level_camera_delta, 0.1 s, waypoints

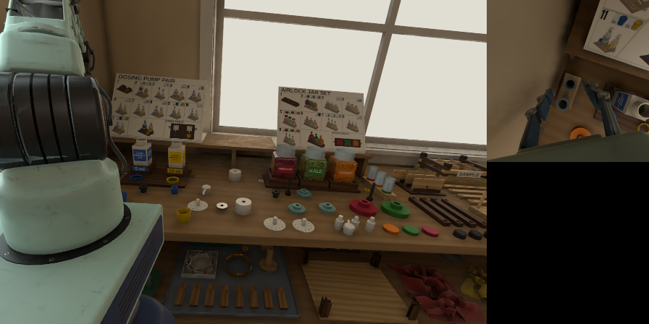R -581 239 906, -16 96 24, 82 -1 58, 72. Base. Camera 1289, 3 35 94, 100 -8 0

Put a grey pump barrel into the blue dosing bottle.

R501506501500500500485 B500500500
